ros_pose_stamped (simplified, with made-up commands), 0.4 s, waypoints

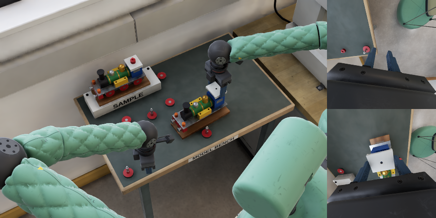R 636 -423 159, 0 0 -100, -98 18 -1, 67. L 555 11 172, 1 0 -100, -82 58 -1, 31. Base. Camera -73 438 1552, 45 -37 -81, -67 -74 -4
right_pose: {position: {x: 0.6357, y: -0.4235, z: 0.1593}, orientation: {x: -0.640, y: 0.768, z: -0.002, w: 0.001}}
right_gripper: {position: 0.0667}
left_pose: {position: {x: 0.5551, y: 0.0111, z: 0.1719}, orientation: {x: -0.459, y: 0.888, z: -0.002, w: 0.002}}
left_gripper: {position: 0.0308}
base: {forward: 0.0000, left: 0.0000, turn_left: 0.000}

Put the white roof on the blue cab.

right_pose: {position: {x: 0.6361, y: -0.4236, z: 0.1555}, orientation: {x: -0.640, y: 0.768, z: 0.000, w: 0.000}}
right_gripper: {position: 0.0559}
base: {forward: -0.0001, left: 0.0000, turn_left: 0.000}
